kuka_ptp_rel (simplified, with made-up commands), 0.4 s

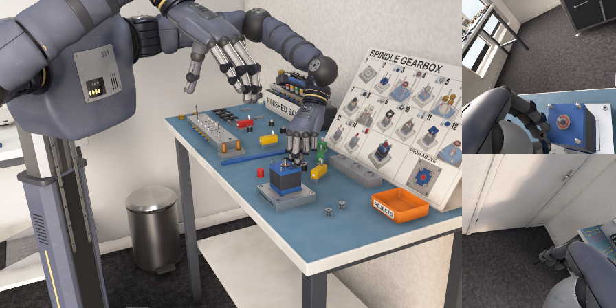R joints 99 43 -66 103 -109 98 -126, 559 -183 383, 0 0 -100, 100 0 0, 96, tips 15 -12 123, 21 106 124, 4 106 125, -13 107 122, -28 104 102. L joints 92 49 -107 86 128 -58 -71, 533 201 108, -1 1 -100, 5 100 1, 6, tips 14 -36 125, 24 -57 126, 6 -57 125, -10 -40 61, -21 -39 55. Torso joints 744. Base. Camera 939 -806 575, -47 80 -38, 87 49 -5

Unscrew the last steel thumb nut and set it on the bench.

R: PTP_REL {A1 -0.03, A2 0.03, A3 0.00, A4 0.08, A5 -0.02, A6 -0.01, A7 0.04}
L: PTP_REL {A1 10.65, A2 4.38, A3 -14.29, A4 14.46, A5 -18.40, A6 22.91, A7 43.40}
L: GRIP(0.0)
L: SET_index({index_x 0.3, index_y 1.2, index_z -1.1})
L: SET_middle({middle_x 0.0, middle_y 1.2, middle_z 0.2})
L: SET_ring({ring_x 0.1, ring_y -0.4, ring_z -3.0})
L: SET_little({little_x -0.6, little_y -0.3, little_z -2.2})
